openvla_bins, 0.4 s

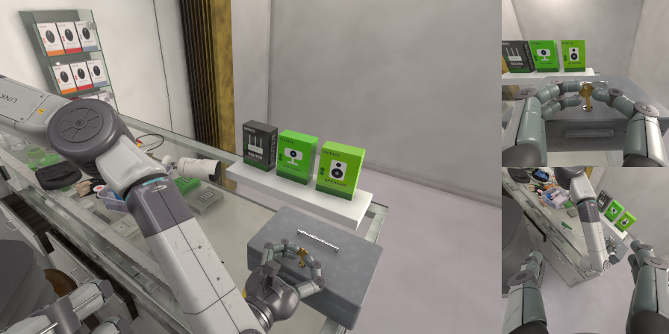R -149 113 149, 9 -1 100, 90 -43 -9, 126, tips 0 -75 146, 12 74 147, -12 74 147. L 101 168 537, 60 -42 69, 80 36 -48, 12, tips 0 17 131, 12 -12 131, -12 -12 130. Camera 539, 0 -85 -52

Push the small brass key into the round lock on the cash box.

128 128 128 128 128 128 255 128 128 128 128 128 128 128 128 128 127 128 129 128 128 128 0 128 128 128 128 128 128 128 128 128
